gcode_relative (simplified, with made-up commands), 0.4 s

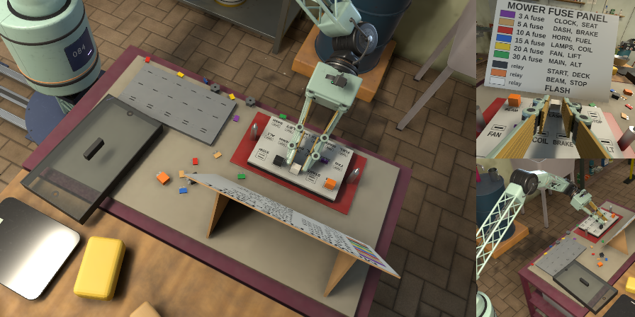R 1003 -174 932, 1 -90 -43, -100 -1 0, 29. Base. Camera 1022 -716 1800, -16 47 -87, 89 44 8

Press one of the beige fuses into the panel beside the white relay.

G91 G1 X0.0 Y0.0 Z7.9 A0.0 B0.0 C0.0 S35.8
